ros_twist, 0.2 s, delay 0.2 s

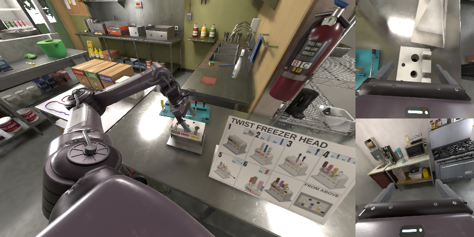R 110 -655 452, 49 -83 -26, -87 -43 -24, 110. L 491 279 173, 20 -52 -83, -93 -37 0, 110. Base. Head 40 44. Camera 116 54 612, 55 47 -69, 65 -76 0

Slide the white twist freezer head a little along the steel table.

right_twist: {linear: {x: 0.000, y: 0.000, z: 0.000}, angular: {x: 0.00, y: 0.00, z: 0.00}}
right_gripper: {position: 0.110}
left_twist: {linear: {x: 0.011, y: -0.019, z: -0.071}, angular: {x: 0.00, y: 0.00, z: 0.00}}
left_gripper: {position: 0.110}
cmd_vel: {linear: {x: 0.000, y: 0.000}, angular: {z: 0.00}}
head: {pan: 0.00, tilt: 0.00}
